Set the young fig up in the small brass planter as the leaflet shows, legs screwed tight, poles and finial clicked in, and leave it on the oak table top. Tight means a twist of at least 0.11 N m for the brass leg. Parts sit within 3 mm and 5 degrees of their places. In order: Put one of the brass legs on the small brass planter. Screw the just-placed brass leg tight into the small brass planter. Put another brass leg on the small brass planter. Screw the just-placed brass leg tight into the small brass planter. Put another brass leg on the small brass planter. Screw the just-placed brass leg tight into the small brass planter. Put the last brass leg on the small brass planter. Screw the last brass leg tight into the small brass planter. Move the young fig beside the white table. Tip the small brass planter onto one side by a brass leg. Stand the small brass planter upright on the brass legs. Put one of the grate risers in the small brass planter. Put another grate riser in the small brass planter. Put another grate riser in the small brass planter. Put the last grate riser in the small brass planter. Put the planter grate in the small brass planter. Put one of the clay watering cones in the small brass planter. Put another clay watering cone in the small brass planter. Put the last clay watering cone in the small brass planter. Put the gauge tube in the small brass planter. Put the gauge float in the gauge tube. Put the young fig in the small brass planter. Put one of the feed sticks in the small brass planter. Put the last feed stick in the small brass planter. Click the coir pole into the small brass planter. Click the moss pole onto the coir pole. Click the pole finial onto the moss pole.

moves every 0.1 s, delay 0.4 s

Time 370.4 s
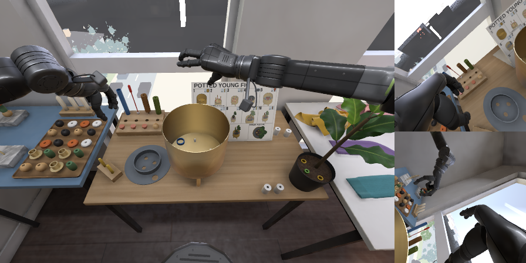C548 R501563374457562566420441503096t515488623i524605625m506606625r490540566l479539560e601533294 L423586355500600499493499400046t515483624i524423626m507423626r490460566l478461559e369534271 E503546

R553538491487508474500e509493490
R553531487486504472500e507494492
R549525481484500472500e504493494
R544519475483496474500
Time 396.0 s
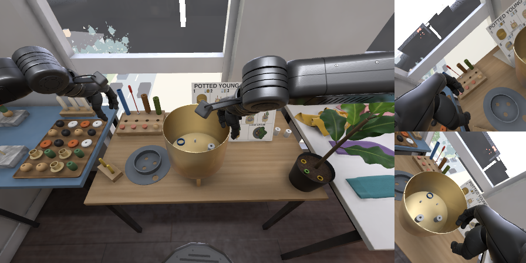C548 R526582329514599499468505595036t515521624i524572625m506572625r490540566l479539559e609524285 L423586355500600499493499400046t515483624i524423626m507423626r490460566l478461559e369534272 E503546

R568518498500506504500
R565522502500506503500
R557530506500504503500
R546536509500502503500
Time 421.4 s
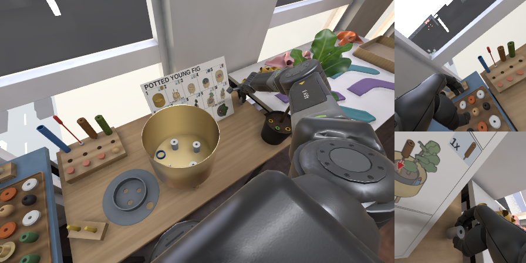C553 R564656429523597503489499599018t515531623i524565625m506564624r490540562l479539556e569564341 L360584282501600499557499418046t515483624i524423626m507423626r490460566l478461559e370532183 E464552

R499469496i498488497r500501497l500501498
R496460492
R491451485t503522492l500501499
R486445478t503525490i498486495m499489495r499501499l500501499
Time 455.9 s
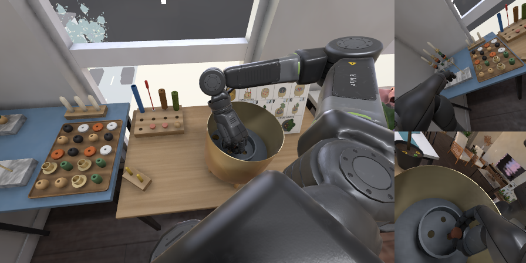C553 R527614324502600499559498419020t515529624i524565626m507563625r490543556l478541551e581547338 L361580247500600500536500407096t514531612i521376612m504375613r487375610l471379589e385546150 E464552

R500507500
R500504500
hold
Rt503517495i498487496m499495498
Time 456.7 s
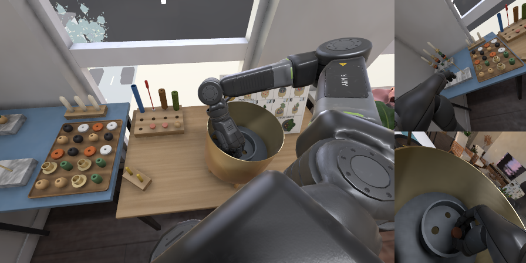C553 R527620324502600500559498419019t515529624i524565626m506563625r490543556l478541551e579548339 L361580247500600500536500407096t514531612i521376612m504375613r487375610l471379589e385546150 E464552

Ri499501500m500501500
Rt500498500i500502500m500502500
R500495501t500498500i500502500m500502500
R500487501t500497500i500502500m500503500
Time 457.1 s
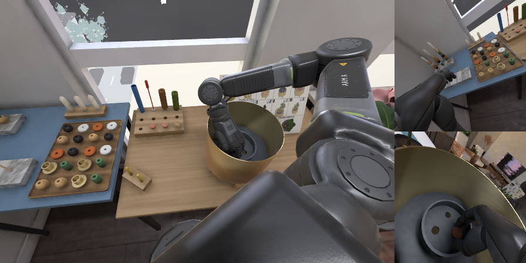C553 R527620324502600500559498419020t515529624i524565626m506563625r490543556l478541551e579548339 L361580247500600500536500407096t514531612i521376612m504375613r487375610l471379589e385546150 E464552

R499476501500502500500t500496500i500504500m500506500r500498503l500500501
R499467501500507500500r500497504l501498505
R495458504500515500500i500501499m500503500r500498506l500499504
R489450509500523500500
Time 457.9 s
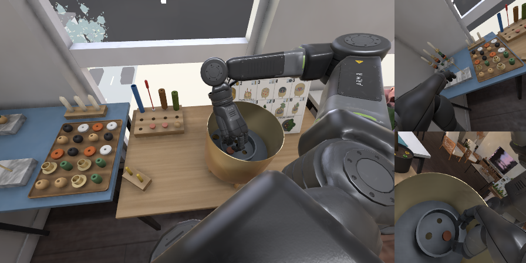C553 R525604326502600499546498411032t515523624i524570625m506571625r490540561l478540555e583545337 L361580247500600500536500407096t514531612i521376612m504375613r487375610l471379589e385546150 E464552

R453492526500551501500r500500502
R451504526501552501500l500500501
R449516526502552501500e494500503
R449525526502551501500e491498505
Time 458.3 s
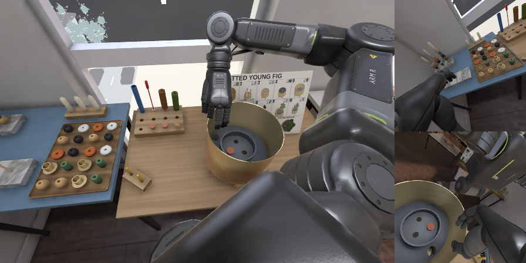C553 R512587334500600498487498401032t515523624i524570625m506571625r490540564l479539559e584540336 L361580247500600500536500407096t514531612i521376612m504375613r487375610l471379589e385546150 E464552

R450531526501550501500
R452535526501547502500
R456538525501543502500
R461538524501539501500
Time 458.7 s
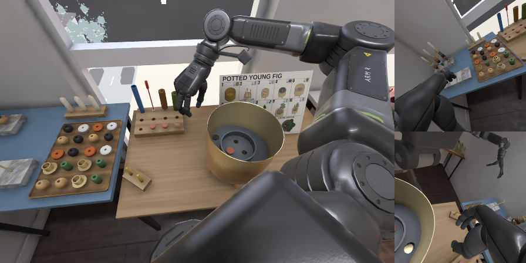C553 R492590344499600500424500435032t515523624i524570625m506571625r490540566l479539560e581540337 L361580247500600500536500407096t514531612i521376612m504375613r487375610l471379589e385546150 E464552

R465537522501535501500
R465539522501535501500e463516513
R465542524500536501500e459530512
R466545526500537501500
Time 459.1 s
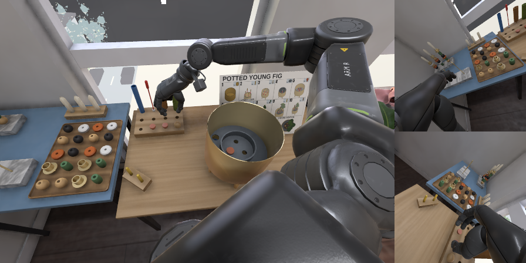C553 R471606356500600501400500500032t515523624i524570625m506571625r490540566l479539560e569540343 L361580247500600500536500407096t514531612i521376612m504375613r487375610l471379589e386546150 E464552

R466548528501538501500
R468550528501540501500
R472550526501540501500
R481542518501532500500
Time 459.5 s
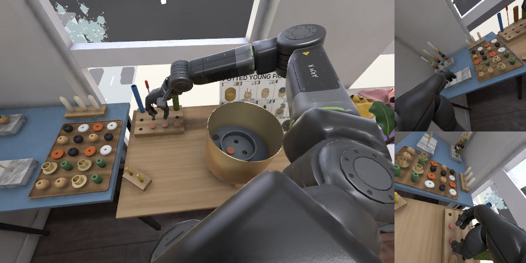C553 R457623366500600500413501549032t515523624i524570625m506571625r490540566l479539560e553549348 L361580247500600500536500407096t514531612i521376612m504375613r487375610l471379589e386546150 E464552

R492530509502519500500e472521493
R499516503502508500500
hold
hold
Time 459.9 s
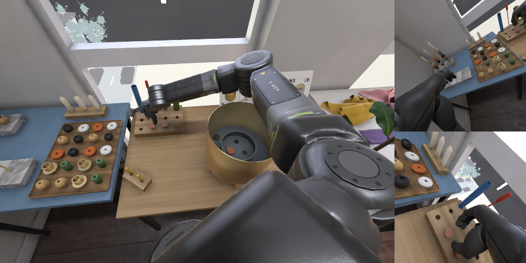C553 R446643376500600499449501586032t515523624i524570625m506571625r490540566l479539560e532564347 L361580247501600500536500407096t514531612i521376612m504375613r487375610l471379589e386546149 E464552

R500500499500500500500
hold
hold
hold
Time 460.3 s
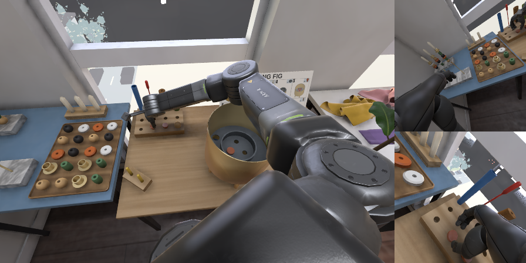C553 R446647377500600501455499590032t515523624i524570625m506571625r490540566l479539560e529567346 L361580247500600500536500407096t514531612i521376612m504375613r487375610l471379589e386546150 E464552

hold
R502499500
R503499500
hold
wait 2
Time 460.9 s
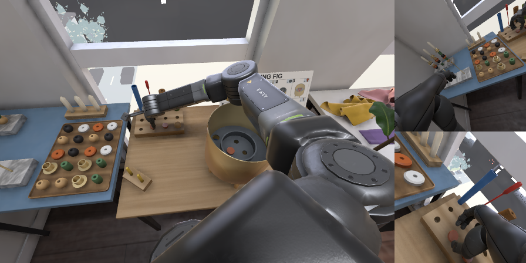C553 R445647377500600500456500590032t515523624i524570625m506571625r490540566l479539560e529567346 L361580247501600500536500407096t514531612i521376612m504375613r487375610l471379589e386546150 E464552

R500504499t500504500i500497500m500496500
R500508498501501500500t500505500i500492500m500495500
R500511497i499496500m500495500
R500510498501500500500t500504500i499496500m500495500
R501506500t500499500i500501500m500498500
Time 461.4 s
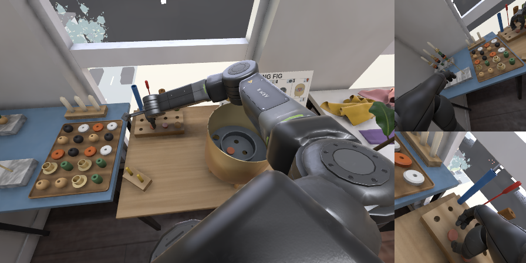C553 R446647377500600501456500590032t515523624i524570625m506570625r490540566l479539560e529567346 L361580247501600500536500407096t514531612i521376612m504375613r487375610l471379589e386546150 E464552

Rt501512497i499494499m500496498r500500499l500500499
Rt503524492i498488497m500491496r500500497l501500497
R501499500t503525491i498488496m500490495
R501491500t502523492i498487496m500490496r500500497l501501497
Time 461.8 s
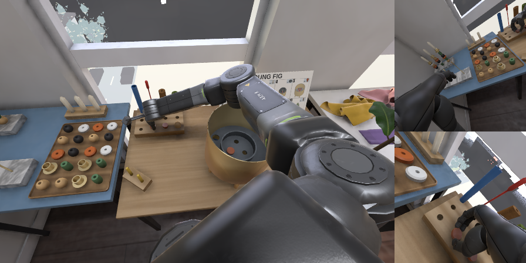C553 R445651376500600502456499590022t515527624i524565625m506564625r490540566l479539560e528570345 L361580247501600500536500407096t514531612i521376612m504375613r487375610l471379589e386546150 E464552

R501481499m499489496r500500497l501500497
R503469498500497501500t502523492i498486496l500500498e511482506
R505460495500493501500t503524492r500500497l500500498e517475508
R511451492500489500500e526469508
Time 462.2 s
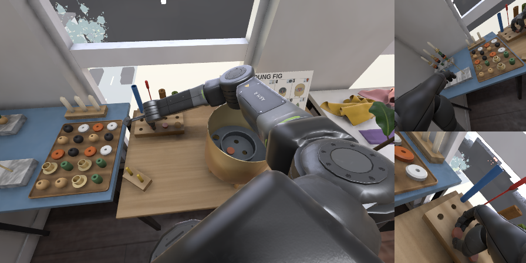C553 R445652376500600502456499590019t515530624i523565625m506564625r490540563l479539557e528570345 L361580247501600500536500407096t514531612i521376612m504375613r487375610l471379589e386546150 E464552

R518446486500485500500t503525491i498486495m500489495r500501497l500501498e535469506
R525442482500483500500t503527490i498485495m500488495l500501498e544466503
R530444479499481500500t503526490r499501498e547468499
R534444478499480500500t503525491m500489495r499501499l500501499e552471494
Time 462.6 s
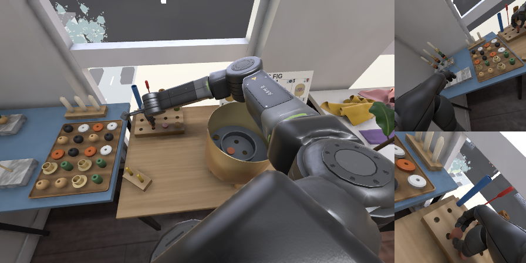C553 R447638374499600502450498587019t515529624i523564626m505563625r491540559l479539554e535560348 L361580247501600500536500407096t514531612i521376612m504375613r487375610l471379589e386546150 E464552

R536447477499479500500e551474490
R539450477499477500500 Le500501500
R543453476498475499500t503524491i498486495m500490496r500502499l500501499
R545452477499474500500
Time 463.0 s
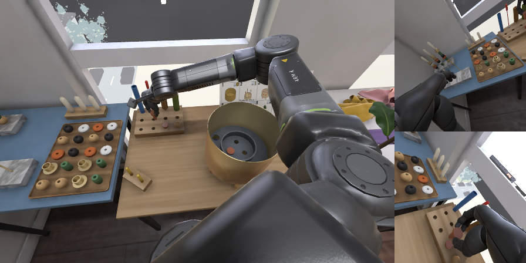C553 R455618368499600503433497574019t515530624i523564626m506563625r490541557l479540552e549549348 L361580247501600500536500407096t514531612i521376612m504375613r487375610l471379589e386546150 E464552

R549460476499472499500
R552463477499470499500t502523492i498487495
R555468477498468499500
R558476476498466499500
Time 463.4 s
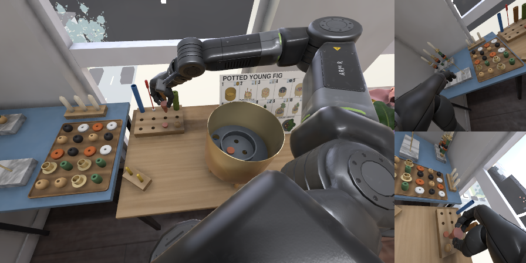C553 R471596358499600502413498549019t515529624i523564626m506563625r490542556l478541551e572539342 L361580247500600500536500407096t514531612i521376612m504375613r487375610l471379589e386547150 E464552

R560484476499465500500t503524491i498486495
R561494475499463500500
R560505475499463499500t503526490m500489495
R557518475499465498500
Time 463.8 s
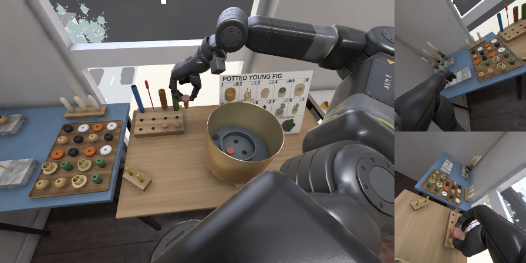C553 R495580347499600501400499504019t514530624i523564625m506563625r490543556l478542551e595542327 L361580247501600500536500407096t514531612i521376612m504375613r487375610l471379589e385547150 E464552

R553528475499467499500
R546540475498470499500e515511472
R537547477499475499500e513508476
R526549484499485499500e508505482
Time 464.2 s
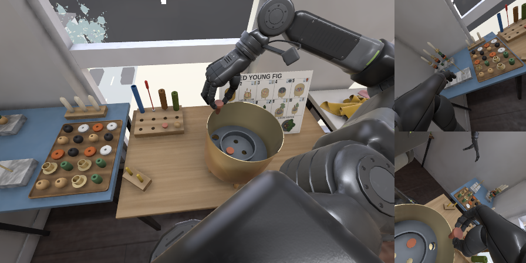C553 R519579336499600501411499455019t514530624i524564625m506563625r490543556l478542551e607548313 L361580247500600500536500407096t514531612i521376612m504375613r487375610l471379589e385547150 E464552

R516547489499494499500e506503486
R507538495
R502526499
R500513501
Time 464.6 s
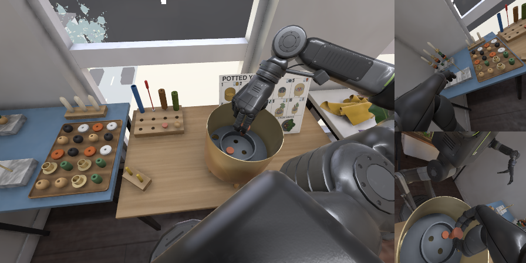C553 R537596326499600500435500424019t514530624i524564625m506563625r490543556l478542551e613551303 L361580247500600500536500407096t514531612i521376612m504375613r487375610l471379589e385547150 E464552

hold
hold
hold
hold
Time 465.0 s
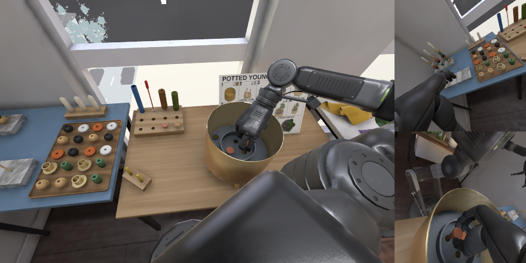C553 R540610324500600499437499423019t514530624i524564625m506563625r490543556l478542551e613551301 L361580247500600500536500407096t514531612i521376612m504375613r487375610l471379589e385547150 E464552

R499500501
R498500502
hold
Rt503525491i498485495
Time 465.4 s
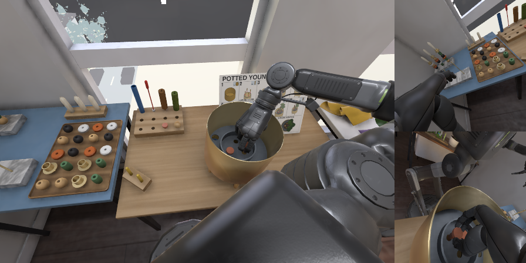C553 R540611324500600499437499423019t514530624i524564625m506563625r490543556l478542551e613551301 L361580247500600500536500407096t514531612i521376612m504375613r487375610l471379589e385547150 E464552

hold
hold
R500503501499499501500
R500507502
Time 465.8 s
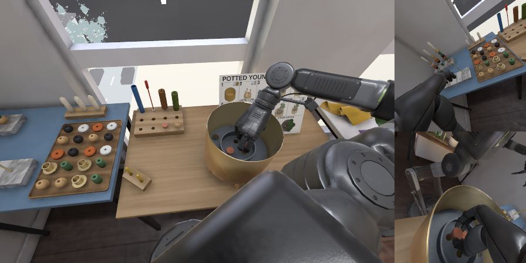C553 R540611324500600499437499423019t514530624i524564625m506563625r490543556l478542551e613551302 L361580247500600500536500407096t514531612i521376612m504375613r487375610l471379589e385547150 E464552

R500513502499500501500t503524492i498486496m499490496
R500517502
R500516501
R500513500t503523492i497487495
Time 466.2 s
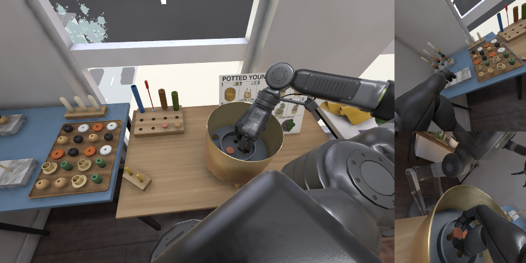C553 R540612324499600498437498422019t514530624i524564625m506563625r490543556l478542551e613551302 L361580247500600500536500407096t514531612i521376612m504375613r487375610l471379589e385547150 E464552

R500510501t503522493m500491497
R499507501t503521493i497488496
R499504501
hold
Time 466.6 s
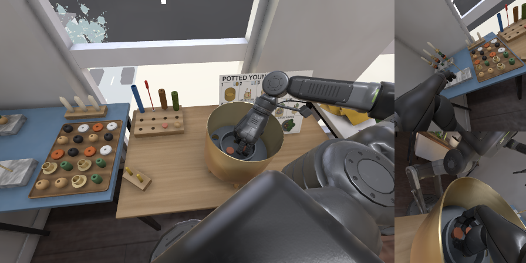C553 R540619324498600498437498422019t514530624i525564625m505563625r490543556l478542551e612550304 L361580247500600500536500407096t514531612i521376612m504375613r487375610l471379589e385547150 E464552

hold
Rt501511497i499493498m500496498
R500501500t500499500i500499500m500499500
Ri500501500m500501500
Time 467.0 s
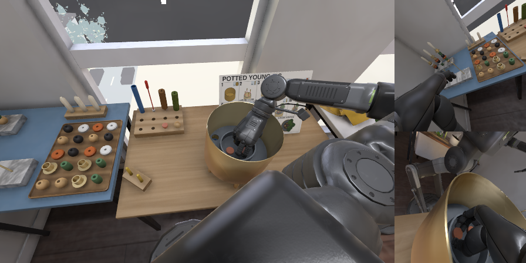C553 R540621324498600499437498422019t515529624i524564625m506563625r490543556l478542551e612550305 L361580247500600500536500407096t514531612i521376612m504375613r487375610l471379589e385547150 E464552

R500499501t500498500i500501500m500501500
R500492501t500498500i500502500m500502500
R499482501t500497500i500502500m500503500
R497470502t500496500i500504500m500505500r500498503l500499503
R494462504500501500500t500497500r500499503
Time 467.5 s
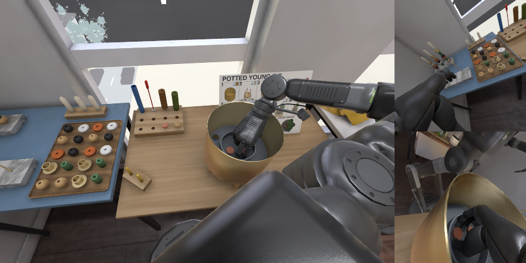C553 R540620324498600499437498422022t515528624i524566626m506565626r490543556l478542551e612550304 L361580247500600500536500407096t514531612i521376612m504375613r487375610l471379589e385547150 E464552

R486455511500508500500m501502500r500498506l501498506
R476450519500516500500r500499504l500499503
R466454527500525500500l500500503
R458461533500532500500r500500502l500500502
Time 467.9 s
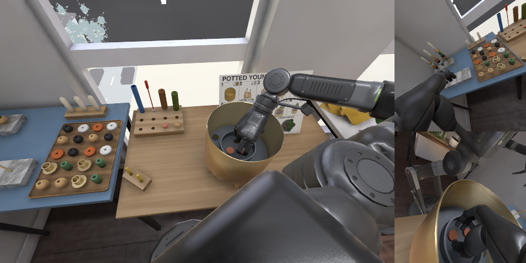C553 R540612325498600499437498422030t515524624i524569626m506569625r490542558l478541552e613550303 L361580247500600500536500407096t514531612i521376612m504375613r487375610l471379589e385547150 E464552

R453471537499538500500r500500502
R450480540500542500500r500500502
R449492540500543500500r500500502l501500501
R448501540500545500500
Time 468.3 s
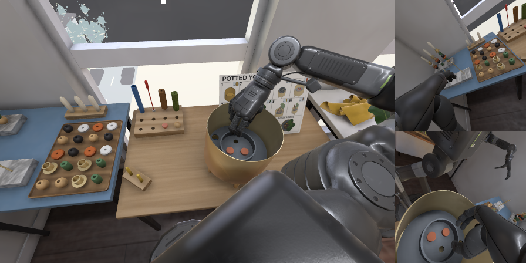C553 R529593333498600499419498442032t514523624i524570626m506570625r490541562l478540557e609549309 L361580247500600500536500407096t514531612i521376612m504375613r487375610l471379589e385547150 E464552

R451510537501544500500e472491531
R455516534501542500500r500499501l500499501e469490531 Le500497499
R457521531501541500500e463491533
R458526529502540500500e456498533
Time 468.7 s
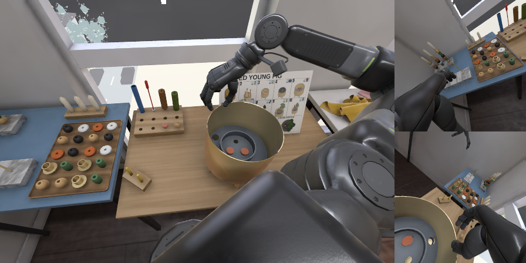C553 R509586349499600499400499498032t514523624i524570626m507570625r490541565l479540558e601545321 L361580247500600500536500407096t514531612i521376612m504375613r487375610l471379589e385547150 E464552

R458531527502540500500e447505534
R459538525501541500500e438510533
R458545524501543500500e430514530
R461551521501542500500e426521523
